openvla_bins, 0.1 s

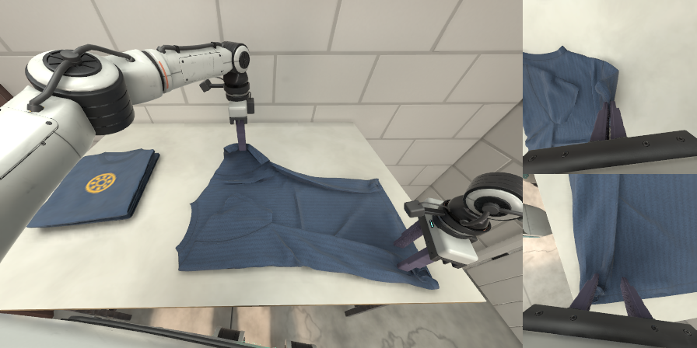R 376 215 465, 0 70 72, 34 -67 66, 51. L -66 -98 602, 0 70 71, -7 -71 70, 4. Base. Head 8 46. Camera 502, 0 -70 -72

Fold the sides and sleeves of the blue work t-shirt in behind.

128 129 127 128 128 128 76 128 128 128 128 128 128 0 128 128 128 128 128
